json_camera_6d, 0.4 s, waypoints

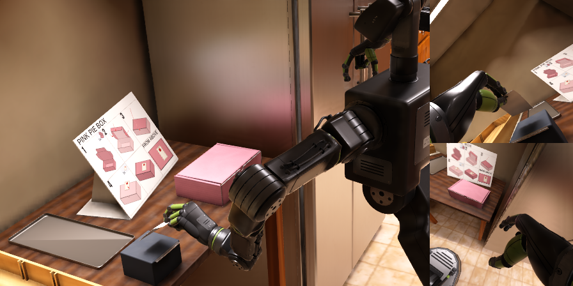R 467 -209 1986, -1 99 16, -80 -10 59, 76, tips 15 1 124, 24 92 126, 7 92 125, -10 40 66, -22 39 59. L -109 197 1564, -75 20 63, 39 90 18, 0, tips 15 -43 124, 24 -52 126, 6 -54 125, -10 -43 56, -22 -41 51. Base. Camera 992, -9 -91 -41
{"right": {"position": [0.467, -0.209, 1.986], "rotation": [-0.601, 0.120, -0.790, -0.799, -0.103, 0.592], "gripper": 0.076, "thumb": [0.015, 0.001, 0.124], "index": [0.024, 0.092, 0.126], "middle": [0.007, 0.092, 0.125], "ring": [-0.010, 0.040, 0.066], "little": [-0.022, 0.039, 0.059]}, "left": {"position": [-0.109, 0.197, 1.564], "rotation": [0.534, -0.379, 0.756, 0.392, 0.903, 0.176], "gripper": 0.000, "thumb": [0.015, -0.043, 0.124], "index": [0.024, -0.052, 0.126], "middle": [0.006, -0.054, 0.125], "ring": [-0.010, -0.043, 0.056], "little": [-0.022, -0.041, 0.051]}, "base": [0.000, 0.000, 0.000]}

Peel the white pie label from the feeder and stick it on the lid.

{"right": {"position": [0.467, -0.209, 1.986], "rotation": [-0.601, 0.118, -0.790, -0.799, -0.103, 0.592], "gripper": 0.075, "thumb": [0.015, 0.001, 0.124], "index": [0.024, 0.092, 0.126], "middle": [0.007, 0.092, 0.126], "ring": [-0.010, 0.040, 0.066], "little": [-0.022, 0.039, 0.059]}, "left": {"position": [-0.095, 0.173, 1.609], "rotation": [0.530, -0.380, 0.758, 0.392, 0.902, 0.178], "gripper": 0.000, "thumb": [0.017, -0.056, 0.119], "index": [0.022, -0.045, 0.123], "middle": [0.006, -0.048, 0.122], "ring": [-0.010, -0.043, 0.056], "little": [-0.021, -0.041, 0.051]}, "base": [0.000, 0.000, 0.000]}
